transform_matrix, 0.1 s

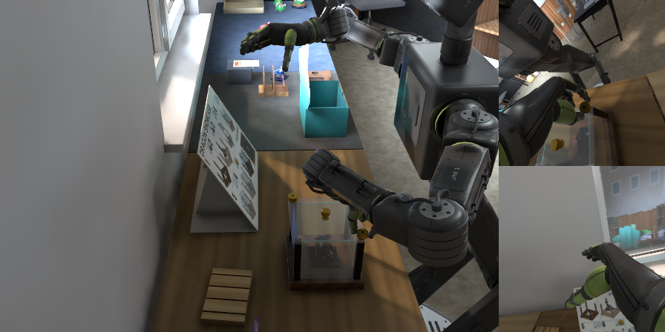R 455 -92 1277, 50 72 -48, 86 -36 35, 96, tips 15 -12 123, 21 106 124, 4 106 125, -13 107 122, -28 104 102. L 242 223 974, -1 -1 -100, 92 38 -1, 2, tips 1 -36 124, 29 -62 126, 7 -44 71, -10 -41 62, -22 -41 56. Camera 480 1144 1754, 1 -84 -54, -100 0 -2
right matrix: -0.083 0.861 0.501 0.455 0.586 -0.364 0.723 -0.092 0.806 0.354 -0.475 1.277; gripper: 0.096; thumb: 0.015 -0.012 0.123; index: 0.021 0.106 0.124; middle: 0.004 0.106 0.125; ring: -0.013 0.107 0.122; little: -0.028 0.104 0.102
left matrix: -0.381 0.925 -0.011 0.242 0.925 0.380 -0.012 0.223 -0.006 -0.015 -1.000 0.974; gripper: 0.002; thumb: 0.001 -0.036 0.124; index: 0.029 -0.062 0.126; middle: 0.007 -0.044 0.071; ring: -0.010 -0.041 0.062; little: -0.022 -0.041 0.056

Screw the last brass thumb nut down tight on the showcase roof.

right matrix: -0.084 0.861 0.501 0.455 0.586 -0.364 0.724 -0.092 0.806 0.355 -0.474 1.277
left matrix: -0.380 0.925 -0.011 0.242 0.925 0.380 -0.011 0.223 -0.006 -0.014 -1.000 0.973; gripper: 0.006; thumb: -0.001 -0.033 0.124; index: 0.030 -0.065 0.126
